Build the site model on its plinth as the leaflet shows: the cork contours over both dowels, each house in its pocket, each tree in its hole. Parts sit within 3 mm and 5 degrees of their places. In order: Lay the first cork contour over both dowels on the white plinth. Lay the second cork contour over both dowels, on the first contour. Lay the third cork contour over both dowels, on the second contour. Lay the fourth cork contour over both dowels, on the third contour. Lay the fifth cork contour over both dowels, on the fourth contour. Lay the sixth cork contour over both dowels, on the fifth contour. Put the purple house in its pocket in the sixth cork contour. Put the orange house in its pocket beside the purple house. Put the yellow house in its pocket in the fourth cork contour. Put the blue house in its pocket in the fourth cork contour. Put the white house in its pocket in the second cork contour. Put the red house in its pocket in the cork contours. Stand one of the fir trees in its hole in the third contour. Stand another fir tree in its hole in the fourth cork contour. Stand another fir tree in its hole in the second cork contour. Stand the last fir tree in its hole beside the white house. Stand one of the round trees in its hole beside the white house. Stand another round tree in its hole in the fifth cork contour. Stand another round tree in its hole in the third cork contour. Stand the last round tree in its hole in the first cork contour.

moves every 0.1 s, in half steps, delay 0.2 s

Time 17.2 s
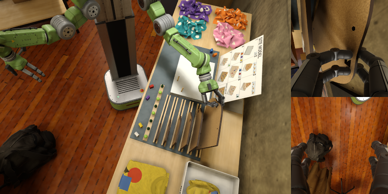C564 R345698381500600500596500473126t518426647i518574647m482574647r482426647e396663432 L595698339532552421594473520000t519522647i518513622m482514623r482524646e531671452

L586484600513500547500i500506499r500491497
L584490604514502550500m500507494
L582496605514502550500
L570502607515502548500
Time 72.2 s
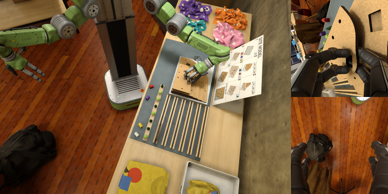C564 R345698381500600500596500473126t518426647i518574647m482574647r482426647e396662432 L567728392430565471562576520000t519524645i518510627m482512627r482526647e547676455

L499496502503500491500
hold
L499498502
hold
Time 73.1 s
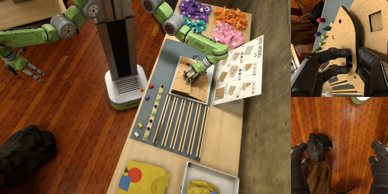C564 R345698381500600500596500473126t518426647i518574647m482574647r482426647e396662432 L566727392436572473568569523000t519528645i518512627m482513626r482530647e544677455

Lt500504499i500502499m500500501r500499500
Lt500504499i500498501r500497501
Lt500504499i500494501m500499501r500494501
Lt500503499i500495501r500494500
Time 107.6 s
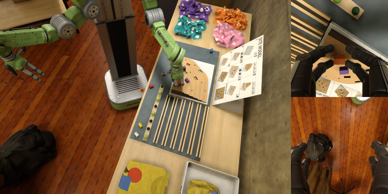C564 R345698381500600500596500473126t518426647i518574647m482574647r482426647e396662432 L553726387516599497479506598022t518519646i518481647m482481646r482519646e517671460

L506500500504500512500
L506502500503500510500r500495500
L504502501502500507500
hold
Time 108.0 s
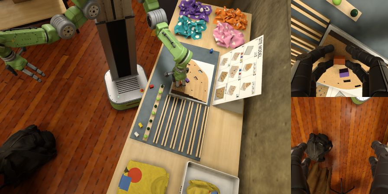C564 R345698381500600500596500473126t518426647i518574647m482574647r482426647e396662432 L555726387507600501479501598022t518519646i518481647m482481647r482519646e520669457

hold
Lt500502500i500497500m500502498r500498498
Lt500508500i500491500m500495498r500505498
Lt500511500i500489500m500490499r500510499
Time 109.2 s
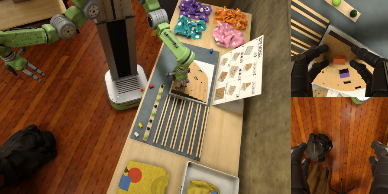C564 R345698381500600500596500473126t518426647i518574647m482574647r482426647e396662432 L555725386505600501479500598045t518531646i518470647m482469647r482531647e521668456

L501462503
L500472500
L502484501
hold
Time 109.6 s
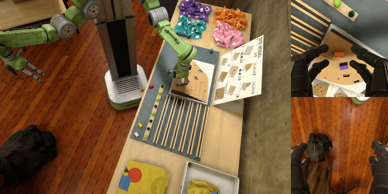C564 R345698381500600500596500473126t518426647i518574647m482574647r482426647e396662432 L555718386505600501479500598045t518531646i518470647m482469647r482531647e521665456

L501498503
hold
B500500501
B502496506
B505490517
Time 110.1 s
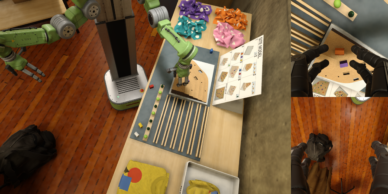C564 R345698381500600500596500473126t518426647i518574647m482574647r482426647e396662432 L555716386504600501479500598045t518531646i518470647m482469647r482531647e521665455

B509482531
B513475544
B517469554
B520464563
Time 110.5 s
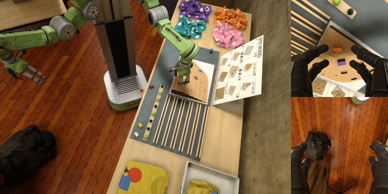C564 R348698371500600500598500479126t518426647i518574647m482574647r482426647e395662423 L558716389504600501473500596045t518531646i518470647m482469647r482531647e518665455

B522461571
B524458577
B525456580
B526455580
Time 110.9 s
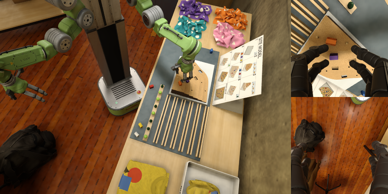C564 R359698339500600500600500498126t518426647i518574647m482574647r482426647e397662398 L561716396504600502456500590045t518531646i518470647m482469647r482531647e511665455

B526456579
B524459575
B522462570
B519466562
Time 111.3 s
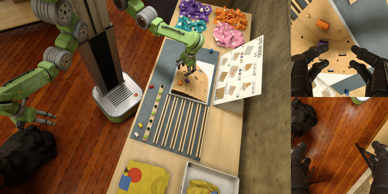C564 R381698305500600500598500521126t518426647i518574647m482574647r482426647e404662371 L565716406504600503436500577045t518531646i518470647m482469647r482531647e503665452

B516471552
B512477541
B508483529
B504491516
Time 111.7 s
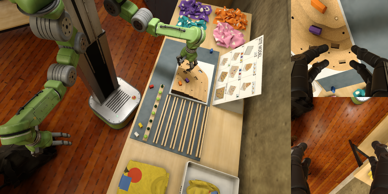C564 R403698283500600500593500537126t518426647i518574647m482574647r482426647e413662354 L567717414503600504424500565045t518531646i518470647m482469647r482531647e497665449

hold
hold
hold
L499500502
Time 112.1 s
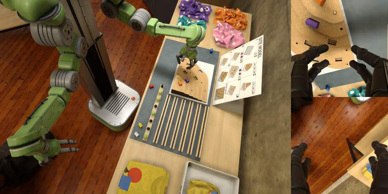C564 R408698278500600500591500541126t518426647i518574647m482574647r482426647e415662351 L567716416503600504422500562045t518531646i518470647m482469647r482531647e496665449

hold
hold
hold
hold
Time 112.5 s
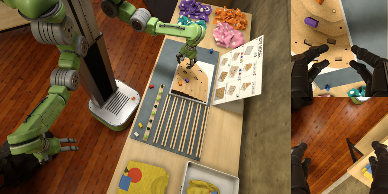C564 R408698279500600500591500541126t518426647i518574647m482574647r482426647e415662351 L567717417503600504422500562045t518531646i518470647m482469647r482531647e497665448

hold
hold
L495498496
L486496485497502501500
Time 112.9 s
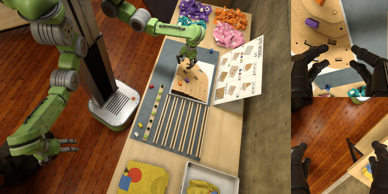C564 R408698279500600500591500541126t518426647i518574647m482574647r482426647e415662351 L567716417503600504422500562045t518531646i518470647m482469647r482531647e496665448

L472494465497504503500e494504494
L455494446494506504500e489506490
L439498426494508506500e486502486
L429502412491508507500e485496482
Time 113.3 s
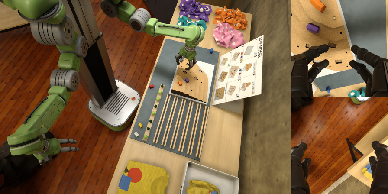C564 R408698279500600500591500541126t518426647i518574647m482574647r482426647e415662351 L563716411502600502423500563045t518531646i518470647m482469647r482531647e495665447

L426506404490510509500e486498478
L425508401490510509500
L425510401490510509500
L424510403488510511500
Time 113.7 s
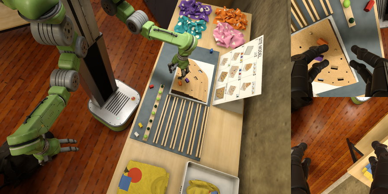C564 R408698279500600500591500541126t518426647i518574647m482574647r482426647e415662351 L548716393497600497427500568045t518531646i518470647m482469647r482531647e492665443

L424510403488510511500
L426510404490510509500
L426512402490510509500
L425512401490510509500
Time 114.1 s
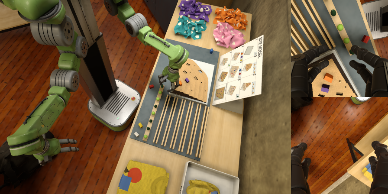C564 R408698279500600500591500541126t518426647i518574647m482574647r482426647e415662351 L532719372490599491432500573045t518531646i518470647m482469647r482531647e490664436

L426514404490508511500
L428518405490508511500
L430528405490510509500
L429534407490510509500
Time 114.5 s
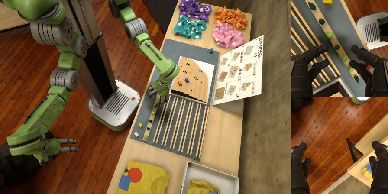C564 R408698279500600500591500541126t518426647i518574647m482574647r482426647e415662351 L517722351482597487437499578045t518531646i518470647m482469647r482531647e490664426

L431540412490508509500
L438544417490508509500
L449542433492506506500
L464536451492504504500
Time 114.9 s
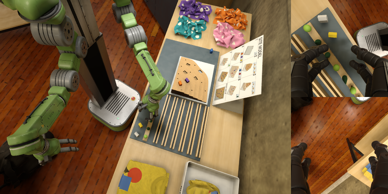C564 R408698279500600500591500541126t518426647i518574647m482574647r482426647e415662351 L502729332474595484442499582045t518531646i518470647m482469647r482531647e490663413

L481526474495502502500
L493516491e501510490
Le501510498
hold
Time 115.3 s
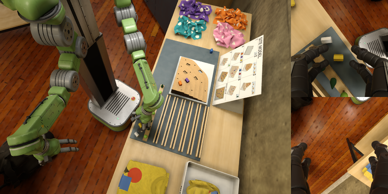C564 R408698279500600500591500541126t518426647i518574647m482574647r482426647e415662351 L495736323471594482445499583045t518531646i518470647m482469647r482531647e489664407

hold
hold
L500508500t500497500i500503500m500503500r500497500
L500518500t500492500i500508500m500509500r500491500
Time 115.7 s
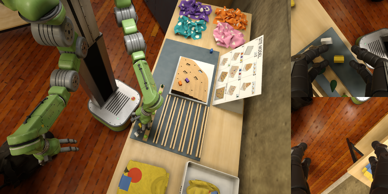C564 R408698279500600500591500541126t518426647i518574647m482574647r482426647e415662351 L495737323471594481445500583045t518531646i518470647m482469647r482531647e489665407

L499522502t500497500i500502500m500502500r500498500
L499520502t500496499i500507498m500507498r500492498
L499512502t500498500i500502500m500502500r500497500
L499506502t500496500i500504500m500504500r500495500
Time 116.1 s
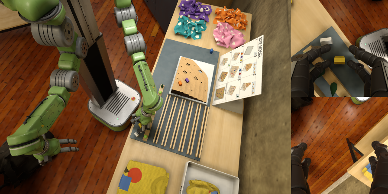C564 R408698279500600500591500541126t518426647i518574647m482574647r482426647e415662351 L495741323471594481445500583035t518526646i518474647m482474647r482526647e489666406

Lt500496501i500503501m500503501r500497501
L499500504t501500500i500501500m500501500r500499500
Lt500496499i500506498m500506498r500494498
Lt500498500i500502500m500502500r500499500
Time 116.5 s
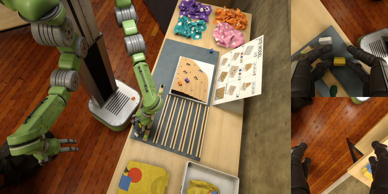C564 R408698279500600500591500541126t518426647i518574647m482574647r482426647e415662351 L495742322471594481445500583027t518521647i518479646m482479647r482520647e490666406

L499494502t500497499i500503499m500504499r500496499
L501486503t500495498i500507498m500508497r500491497
L504472508t500495498i500508498m500509497r500490497
L509462516t500496499m500510497r500490497
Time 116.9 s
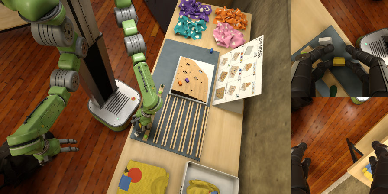C564 R408698279500600500591500541126t518426647i518574647m482574647r482426647e415662351 L495742322471594481445500583020t519518646i518482645m482480646r482519646e489666406

L523450531499498497500m500509498
L539444552t500505502i500493503m500500501r500501501
L553442572501498496500i500492503
L566442585501498496500
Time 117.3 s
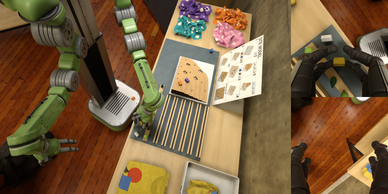C564 R408698279500600500591500541126t518426647i518574647m482574647r482426647e415662351 L498734326473594480444501583009t519514644i518489644m482480646r482518646e490665413

Re501498498 L572448591502498494500e509502558
L576454592502498494500m500502500
L577464595502498494500
L578470597502498494500
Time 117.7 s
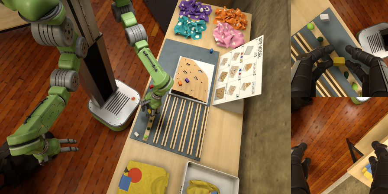C564 R408698279500600500591500541126t518426647i518574647m482574647r482426647e415662351 L512722343476595480443503582022t519519646i518482647m482480647r482520647e491665426

L577474599502498494500m500502500r500499499
L579476602502496494500
L579478602502496494500m500503499r500498499
L581478601502498494500
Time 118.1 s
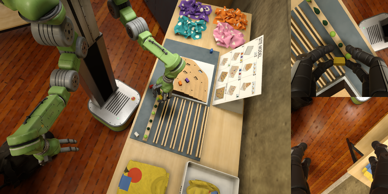C564 R408698279500600500591500541126t518426647i518574647m482574647r482426647e415662351 L528716362481596479441505581022t519519646i518481647m482480647r482520647e492664437

L579484600502498494500
L579494600502498494500
L578510597502498494500r500497499
L577524595503496492500
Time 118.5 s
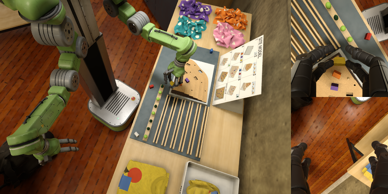C564 R408698279500600500591500541126t518426647i518574647m482574647r482426647e415662351 L545712383485597479440507579022t519519646i518481647m482481647r482520647e495663444

L572538591
L564546584502498494500r500497500
L551546567502498494500
L535538546r500496500
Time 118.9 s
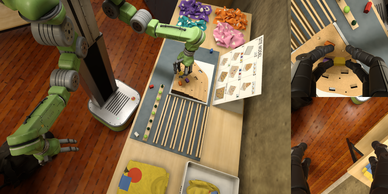C564 R408698279500600500591500541126t518426647i518574647m482574647r482426647e415662351 L560718401488597480438509578022t519519646i518481647m482481647r482520646e499666448

L519528526r500496499
L507518511
hold
Lm500503499
